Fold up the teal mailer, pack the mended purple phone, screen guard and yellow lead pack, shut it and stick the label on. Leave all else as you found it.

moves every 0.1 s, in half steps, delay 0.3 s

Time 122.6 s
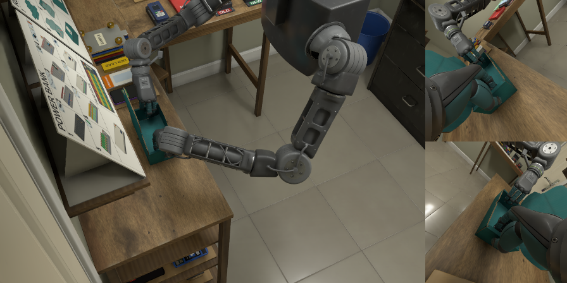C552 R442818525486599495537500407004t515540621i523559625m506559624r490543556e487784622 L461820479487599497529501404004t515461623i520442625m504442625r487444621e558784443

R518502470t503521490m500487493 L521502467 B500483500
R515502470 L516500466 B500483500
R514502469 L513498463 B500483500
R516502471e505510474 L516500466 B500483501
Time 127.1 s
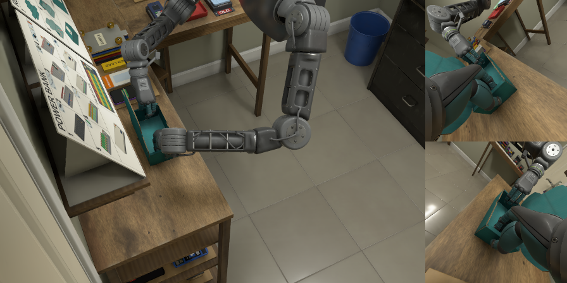C552 R442819524487599494540500408010t515536622i523561625m508561624r490543556e467788629 L461821479486599496529500404004t515461623i520442624m504443625r487445621e558777468

R481486526476496488500r500499504
R488514524481498490500
R495522511490498496500r500500502
R497526503
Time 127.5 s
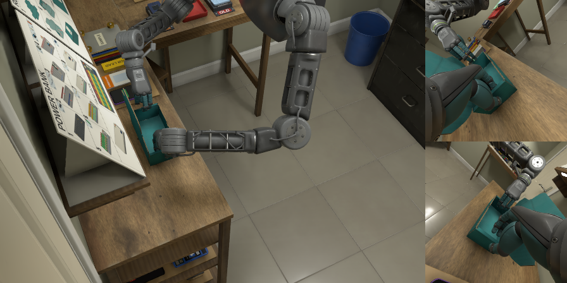C552 R439808524490599488542493409025t515527624i524567625m507567625r490541563e465786630 L461821479486599496529500404004t515461623i520442624m504442625r487445621e558777468

R499528501
R499526504
R502520507t500495500i499505500m500505500 Lt499484494i500514495m500503499r500503498
R502490516513502501500i499506500 L503506503500496500500t499494498i500505498m500501499r500501499
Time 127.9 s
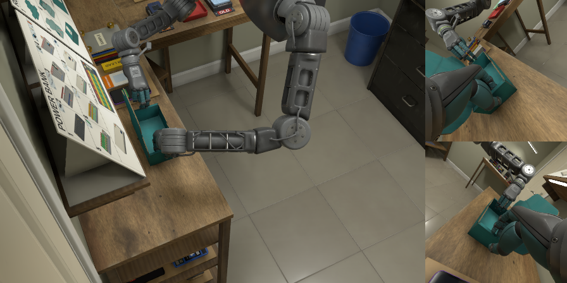C552 R437811527495597477543482411027t515526624i524568626m506568625r490540566e467788635 L461821479486599496529500404004t515461623i520442624m504443625r487445621e558777468

R503462531521502501500t500494500i499507500m500506500 L503504503500490500500t500501500i500499500m500499500r500499500
R494466564520502505500t500488500i499514499m500512500 L503504503501488499500t500503500i500497500m500497500r500497500
R483496601516500507500t500494500i500505500m500505500 L501502504501488499500t500501500i500499500m500499500r501500500
R481520621514498505500t500486500i501512500m500513500 L503500506500488500500t500502500i500498500m500498500r500498500
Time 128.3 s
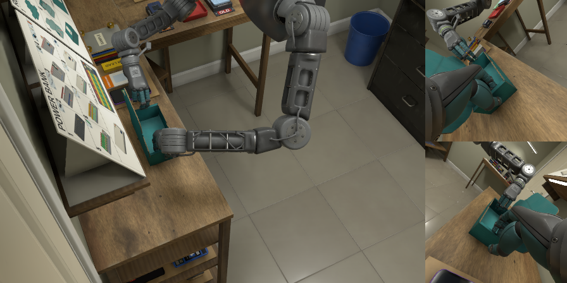C552 R437811528496598480542484411034t515523624i523572625m506571625r490540566e467788635 L460821479486599496530500405005t515462623i520442625m504442625r487444621e559778468

R481520612513498504500t500485500i501512500m500514500 L501492504500490500500t500508500i500493500m500493500r500494500
R487512568 L497460497501494501500t500511500i500494500m500493500r500492500
R493504521503498500500i500505500 L496432490506498503500t500508501i501496501m500494501r500491500
L501446484516502507500i501498501
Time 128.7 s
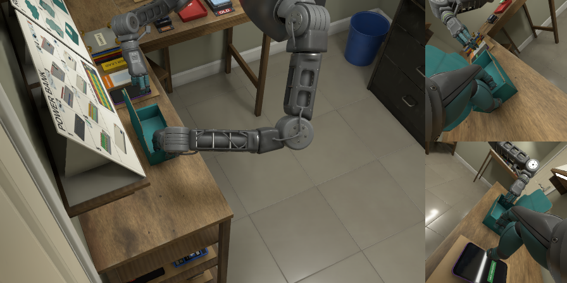C552 R435808548491599492542497409055t515512625i523583625m506582625r490540566e465786648 L461821479487599495538500408010t515465623i520439625m504440625r487442621e561778468

L505476483524504512500
L508500489529506514500
L508508489530506512500
R500500500 L505508486531504514500
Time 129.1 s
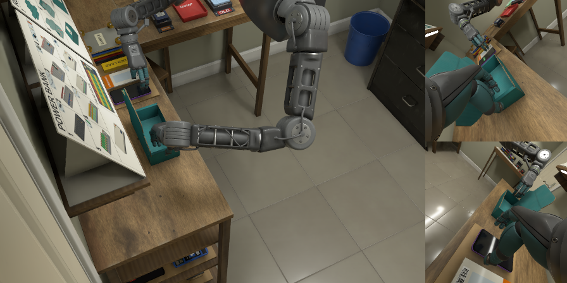C552 R433810556491599495543500410079t515500624i524594625m507594625r490540566e465785655 L460811478485599500540506409027t515475624i521433625m504432625r487432621e561776466

L505506486531504514500
L508508489530506512500
L507508490527504512500
L503504494517502508500
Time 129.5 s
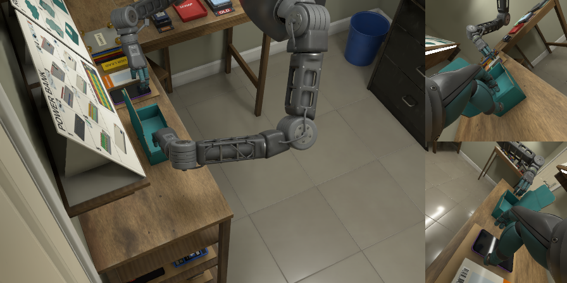C552 R433810557491599495543500410079t515499624i524594625m507594625r490540566e465785655 L462811476475594523535531411027t515475624i521432625m504432626r487431621e563779469

hold
hold
hold
hold
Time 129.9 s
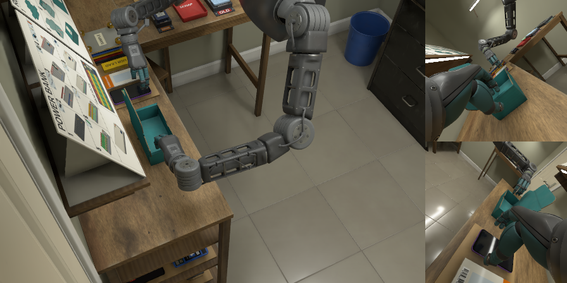C552 R433810557491599495543500410079t515499624i524594625m507594625r490540566e465785655 L463812474468586541529550418028t515475624i521432625m504432626r487431621e561781471

R496538493 L501516499500498500500
R491570489500498500500 L503528500500496500500
R496566493500496500500 L504522501
R499540499
R499520501
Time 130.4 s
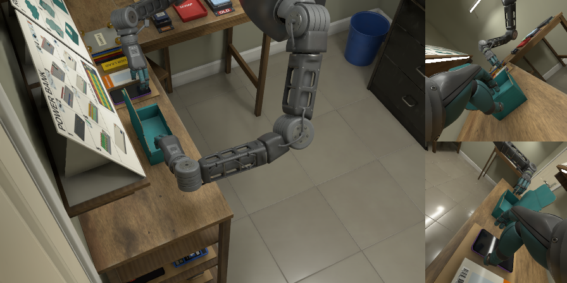C552 R432813556491599495543500410079t515499624i524594625m507594625r490540566e466785654 L463813474468586541529550418027t515475624i521432625m504432626r487431621e561781472

hold
Lm501502500
Rt500505500i500494500m500495500 Lm501502499
Li500502499m501503499
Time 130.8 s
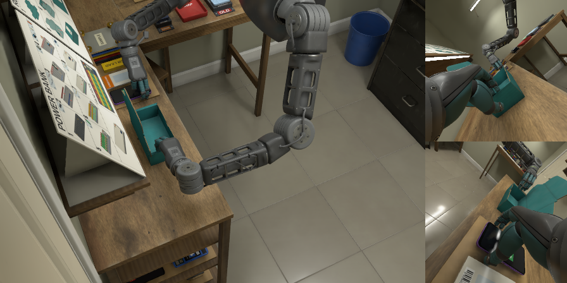C552 R432823555491599495545500411079t515499624i524594625m507594625r490540566e467787653 L463815474467585541530550419029t515475624i521431626m504431626r487431621e562782472

Ri500495500m500495500
Rt500504500i500495500m500495500
Rt500504500i500495500m500495500 Lm500503500
Rt501500500i500499500m500500501 Li499502500
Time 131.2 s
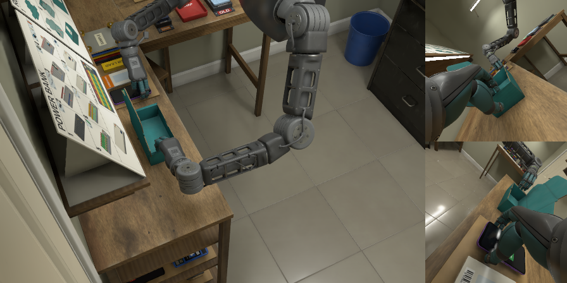C552 R431823555491599495545500411070t515504624i524589625m506589625r490540566e468787653 L463815474467585541530550419028t515475624i521432625m504431625r487431621e562782472

Rt501513500i499495500m500495499r500500499
Rt501526498i499489500m500489498r500500497
Rt502535495i499483499m499484497 Lm500504500
Ri499483499r500500497
Rt502535494i499481498m499482496r500500497 Li501502500
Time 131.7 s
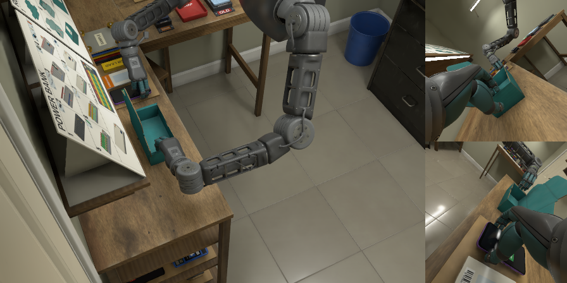C552 R432823555491599495545500411067t515505624i524587625m507587625r490540566e468787653 L463815474467585541530550419028t515475624i521432625m504431625r487431621e562782472

Rr500500497
Rm500482497r500500497
R500496500 Li500502500
R500480500r500501497e501502496 Lm501504499
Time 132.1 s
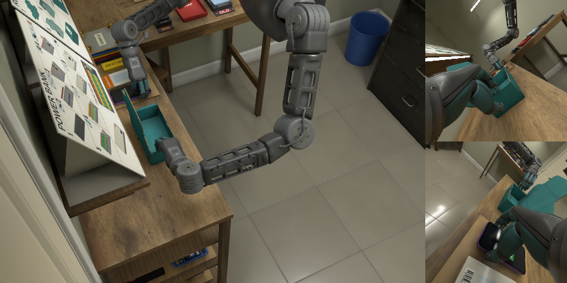C552 R432823555491599495545500411064t515507624i524586625m506586625r490540561e468787653 L463814474467585541530550419028t515475624i521432625m504432626r487431621e562782472

R501462499500502500500
R503444497500506500500
R507434493500514500500r500501499
R512440484500534500500
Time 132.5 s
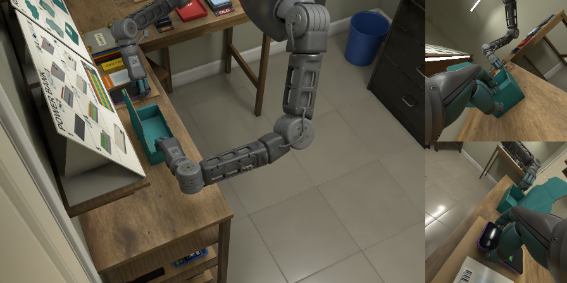C552 R431820555491599495545500411064t515507625i524586625m507586625r490541558e468787653 L463814474467585541530550419028t515475624i521432626m504432626r487431621e562782472

R521456476500554500500
R526468470499564501500r499501499
R528472466499566501500
R529476461497566500500 Li500501500
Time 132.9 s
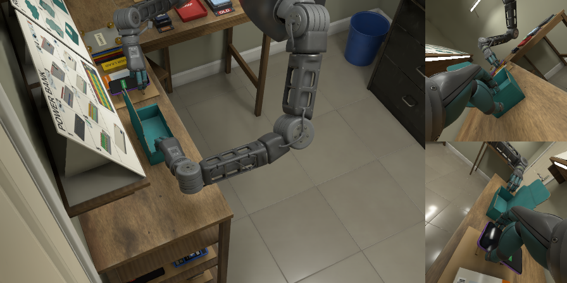C552 R433808553490599498527500404064t515507625i524586625m507586626r490542556e466786652 L463814474467585541530550419027t515475624i521433626m504432625r487431621e562782472

R530478451497566500500e537528441 Lm500503499
R536484434494564500500e541528420
R539490413492562503500e525514413 Li499501500
R545496396489554503500e491490417
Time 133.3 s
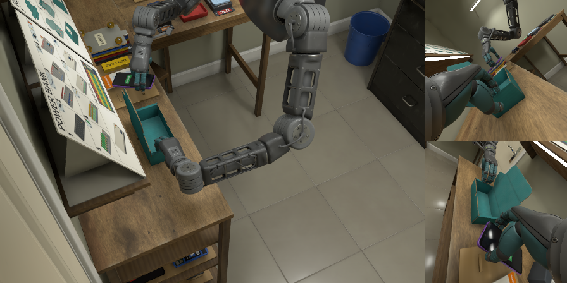C552 R439802545490599502478499402064t515507625i524586625m507586626r489543556e472791647 L463814474467585541530550419027t515475624i521432626m504432625r487431621e562782472

R545502387487548504500e473474416 Lm500504499
R543506383486546506500e497478400
R546506380485546505500e516476388
R549504380484546502500e506456384
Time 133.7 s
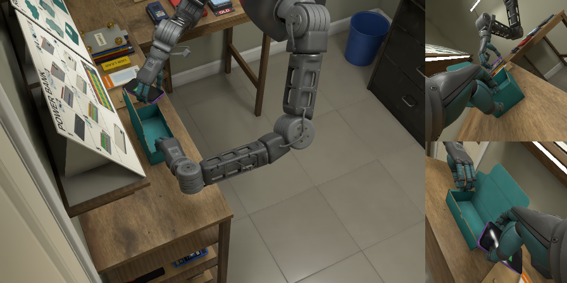C552 R447800525490599500439493421064t515507625i524586625m507586626r489543556e476793630 L463815474467585541530550419028t515475624i520432626m504432625r487431621e562782472

R542504390486542503500e495440390 Li501501499
R524502434492526503500e494456431
R510500479
hold
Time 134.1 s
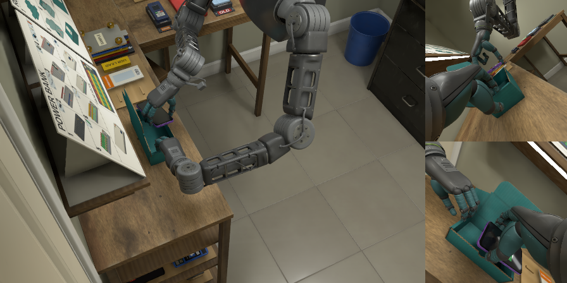C552 R457801499486599494416485448064t515507625i524586625m507586626r489543556e476786606 L463815474467585541530550419028t515475624i520432626m504432625r487431621e562782472

Li500501500
R500502500499500499500
R490512496487498493500e485502519 L503512500
R479524493477496489500e471504536 L503514500
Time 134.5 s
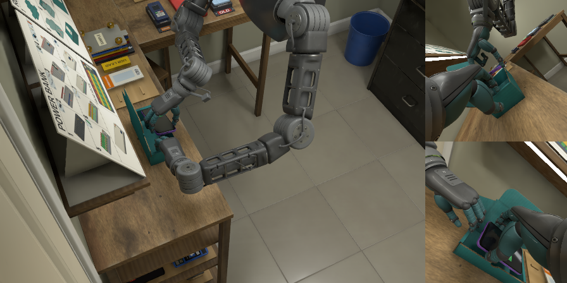C552 R459802494484598493413483455064t515507625i524586625m507586626r489543556e475780597 L463815475467585541530550419027t515475624i521432625m504432625r487431621e562782472

R473532496476496488500e467502540 L501514501499502499500i500502500
R477532495479498488500e471500536 Lm501505500
R486528495486498492500e483500523
R491528497493500496500e496504513 Li500502500
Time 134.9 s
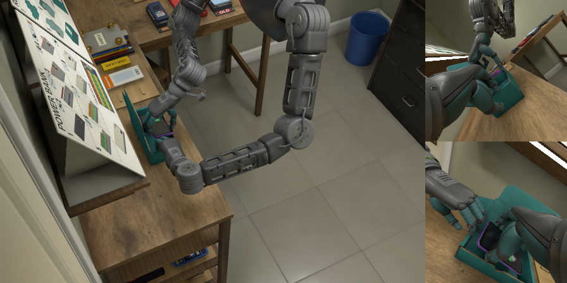C552 R457805492490598481412482455064t515507625i524586625m507586626r489543556e473781601 L463815474467585541530551419028t515475624i521431625m504431625r487431621e562782472

R494528500
R494526500t501527497i499486499m500487497 Li500503500
R496518501t500509500i500496500m500496499
Rt500499500i500501500m500501500 Lm500506499
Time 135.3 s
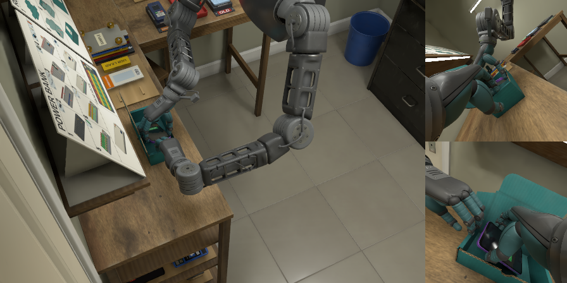C552 R454811490495596472412482456064t515506625i524585625m507585626r489543556e469781606 L463815474467585541529551419029t515475624i521431626m504431625r487431621e561782472

Rt500497500i500503500m500504500
Rt500496500i500505500m500506500
Rt500495500i500506500m499507500r500498504
Ri500504500m499508499r500499505 Li500503499
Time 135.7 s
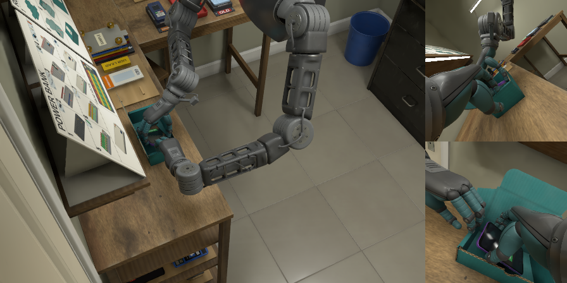C552 R454813490495596471412482456067t515504625i524587625m507586626r489543556e470782607 L463815474467585541529551419028t515475624i521431626m504431626r487431621e561782472

Ri499501500m498509499r501499505
R500502503t500495499m498510499r501499506 Lm500506499
R503476506m498511499
R503450514503496500500t500494498m498511499r500499504 Li500503500
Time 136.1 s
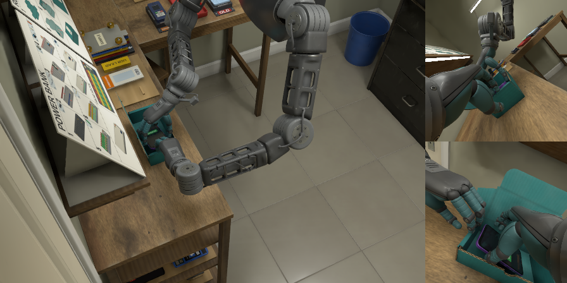C552 R454813490495596472412482456071t515504625i524592625m507587625r489542560e470782607 L463815474467585541529551419028t515475624i521432626m504431625r487431621e561782472

R492448548509480503500t500494498m499509500
R479466585517464508500t500498499m500506500e439486583
R470482612521452510500t500502500m501502500e431476609 Li500504499
R468488619524446509500t500503501m501500500e436468619 Lm500507498
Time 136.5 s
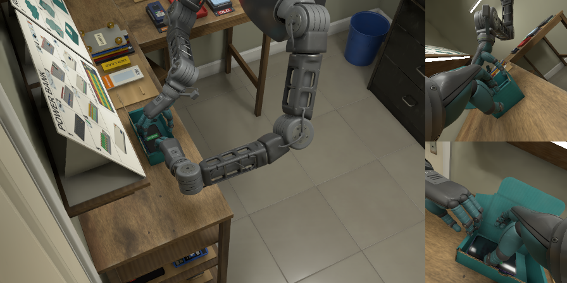C552 R454807492496596473413483453078t515500624i523592625m505595625r490540566e468781607 L463815474467585541529551419028t515475624i521432626m504431625r487431621e561782472

R470492621526446508500m501495501e443458620
R468494622526446508500m500494501
R466494622523444508500m500495500 Lm501506499
R464498621520442508500t500499500i500501500m500499500
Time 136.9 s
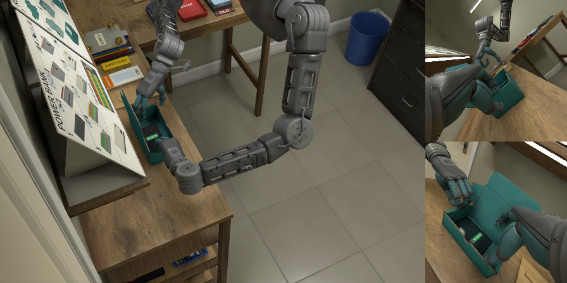C552 R448803516495599487437487424079t515501624i523592625m506598625r490540566e455777628 L463815474467585542529551419027t515475624i521433625m504432625r487431621e561782472

R460508617516440507500 Lm501505499
R453518613510438504500t500498500i500502500
R448524606506438500500i500501500m500501500
R447526599501438499500t500498500i500502500m500502500e507446573 Li499503499
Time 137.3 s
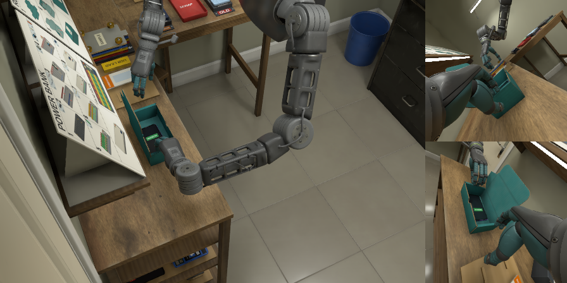C552 R440802542490600499474497403076t515501624i523592625m506593625r490540566e448766654 L462815474467585541529551419027t515475624i521433625m504432625r487431621e561782472

R448526594500440500500
R448526594500442500500
R465520569501456499500 Li500502500
R485508530500480500500
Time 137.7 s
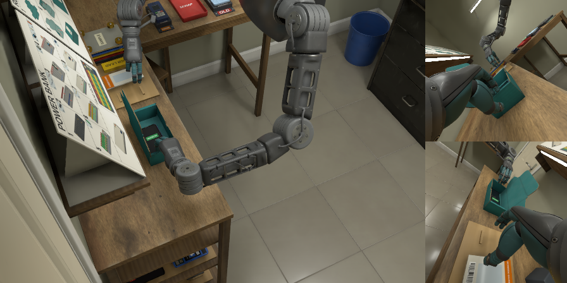C552 R428807564490599498520500402080t515499624i523594625m506594625r490540566e448754674 L462815474467585541529551419027t515475624i521433625m504432625r487431621e561782472

hold
Lm500505500
hold
hold
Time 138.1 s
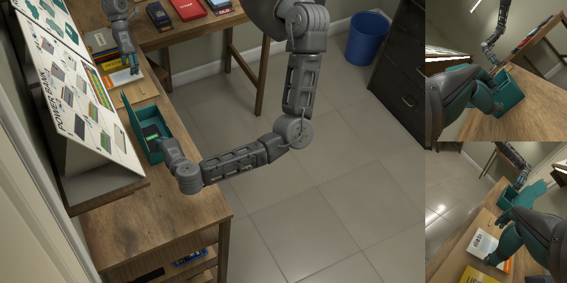C552 R422811575490599495544500410081t515499624i523595625m506595625r490540566e450751679 L462815474467585541529551419028t515475624i521432625m504432625r487431621e561782472

Li501502500
R503502503
hold
R501502501
Li500503499
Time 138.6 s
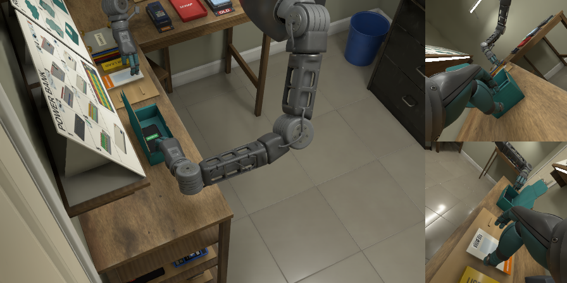C552 R422811575490599495544500410081t515499624i523595625m506595625r490540566e450751679 L463815474467585541529551419028t515475624i521432626m504432626r487431621e561782472

Lm500505499
R501508501500498500500
R503542503500496500500
R503570503501494499500
R503562503 Li499502500
R501538501500498500500 Lm501505499
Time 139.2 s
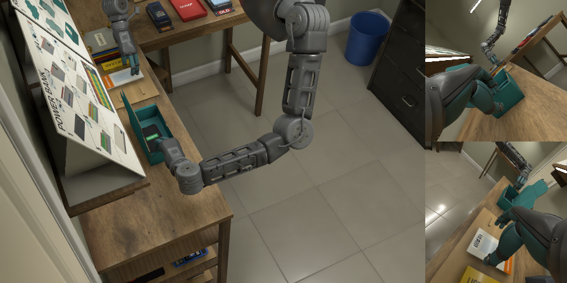C552 R422811575490599495545500410081t515499624i523595625m506595625r490540566e450751679 L463815474467585541529551419028t515475624i521432625m504432625r487431621e561782472

R501518501
hold
hold
Rt500506500i500495500m500495500
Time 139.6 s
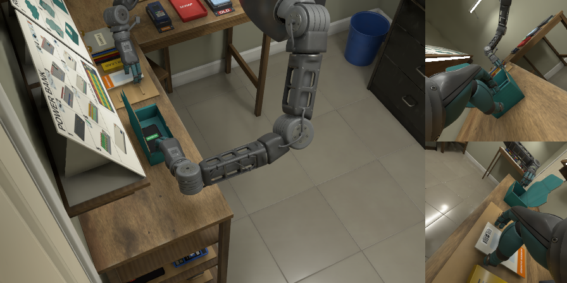C552 R423823575491599495547500412081t515499624i523595625m506595625r490540566e451756676 L463815474467585541529551419028t515475624i521432625m504432625r487431621e561782472

hold
Rt500506500i500494500m500495500 Li501503500
Rt500505500i500494500m500495500
Rt500506500i500494500m500495500
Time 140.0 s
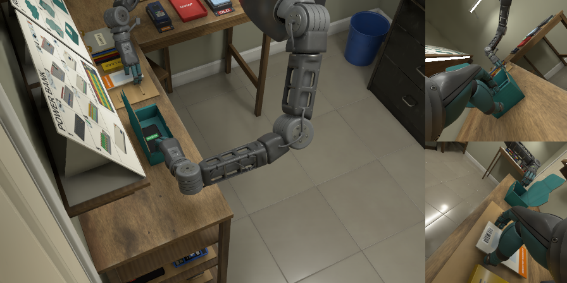C552 R423824575491599495547499412076t515502624i523594625m506592625r490540566e451756676 L462815474467585541529551419028t515475624i521432625m504432625r487431621e561782472

Rt500501500i500493500m500500499 Li500503499
R501502504t500502501i500497501m500499500
Rt500507501i500496501m500497500r500500499
Rt500513500i500494501m500494500r500500497
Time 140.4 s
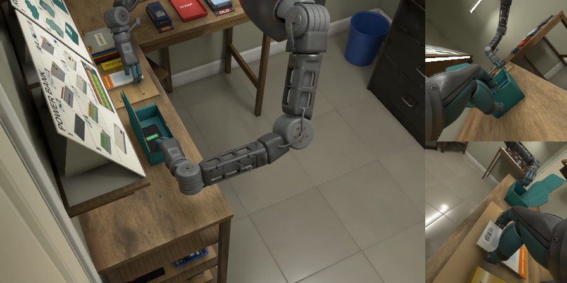C552 R423824575491599495547499412069t515505624i524590625m506589626r490540566e451756676 L462815474467585541529551419028t515475624i521432626m504432625r487431621e561782472

hold
Rt500510499i500493500r500500497
Rr500500497
Rr500500497
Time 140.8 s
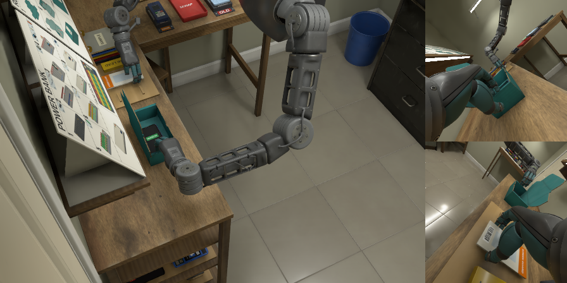C552 R423824575491599495547499412067t515507625i524590626m506589625r490540564e451756676 L462815474467585541529551419027t515475624i521432625m504432625r487431621e561782472

Lm500505500
Rt501510500r500501497 Li499502500
R501500501
R501486501
R501466501r500501498 Lm500505499
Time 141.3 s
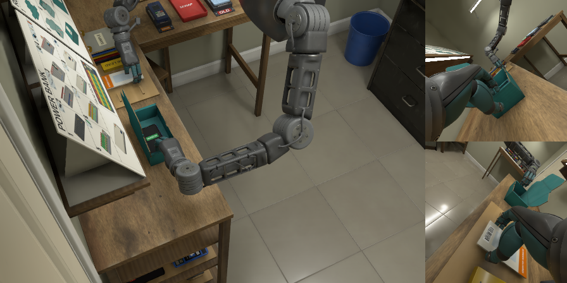C552 R423824575491599495547499412067t515507624i524590625m506589625r490540560e451756676 L462815474467585541529551419027t515475624i521432625m504432625r487431621e561782472

R500446500
R505438491500508500500e492472509
R521444464500528500500r500501499
R534458439500546500500 Li501502499
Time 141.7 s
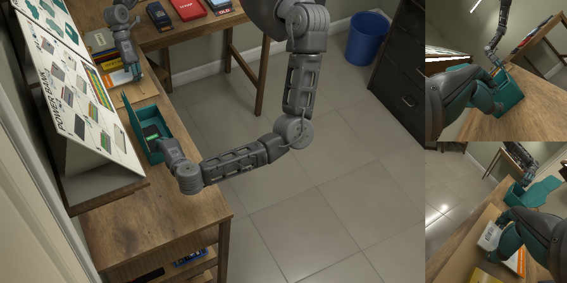C552 R423820575491599495547500412067t515506624i524589625m506588626r490541557e451755677 L463815474467585541529551419028t515475624i520432626m504432625r487431621e561782472

R542470424500556500500 Lm500504500
R544474423500560500500
R544476423499560499500
R542476421499560499500
